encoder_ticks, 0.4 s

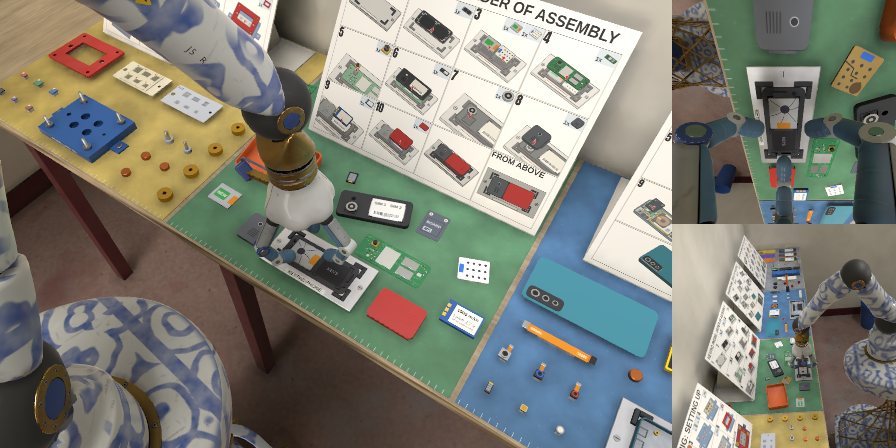R joints -43 33 -41 127 29 30 5, 418 21 38, 1 -12 -99, 92 -40 6, 47, tips 0 -32 133, 28 16 133, -27 16 132. Torso joints 538. Base. Camera 141 -272 647, 44 39 -81, 65 -76 -1
1557,2424,1584,3497,2382,2387,2105,47,0,-32,133,28,16,133,-27,16,132,538,0,0,2048

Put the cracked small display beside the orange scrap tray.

1562,2429,1590,3497,2386,2382,2102,47,0,-32,133,28,17,133,-27,16,132,538,0,0,2048
